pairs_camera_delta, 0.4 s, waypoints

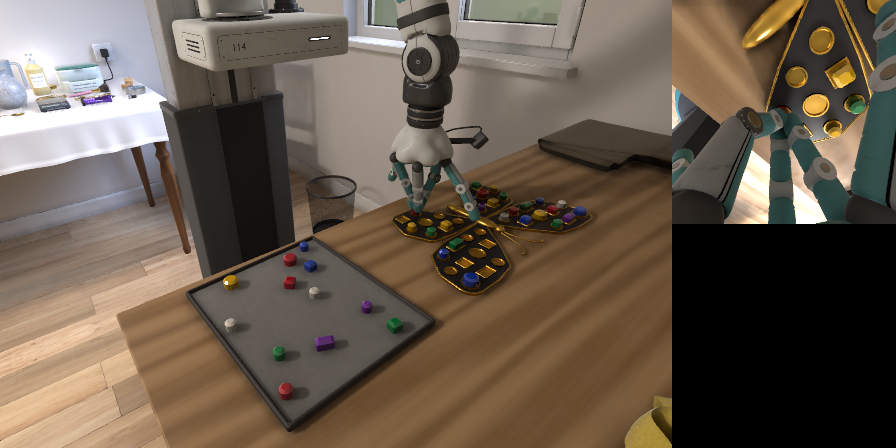R 151 -40 745, 2 86 51, -81 32 -50, 0, tips 0 -9 147, 103 -33 137, 6 1 149, -6 0 149, -103 -33 137. Camera 385, -2 -86 -52

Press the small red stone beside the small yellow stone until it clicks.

position x=-17 y=-18 z=-24 rotation rx=+0.1 ry=-0.6 rz=-0.1 grip=+27 thumb thumb_x=+0 thumb_y=-14 thumb_z=-1 index index_x=+10 index_y=-4 index_z=-8 middle middle_x=+7 middle_y=+16 middle_z=-1 ring ring_x=-7 ring_y=+17 ring_z=-2 little little_x=-10 little_y=-3 little_z=-8
